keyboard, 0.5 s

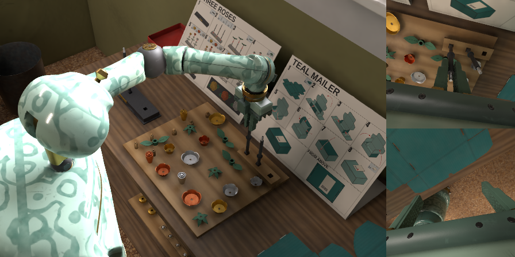R 283 902 300, 0 100 0, 30 0 -95, 110. L 163 965 919, 0 100 0, 58 0 -82, 11. Base. Camera 1127, 0 73 68, 100 1 0

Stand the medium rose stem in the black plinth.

L> r19 x11
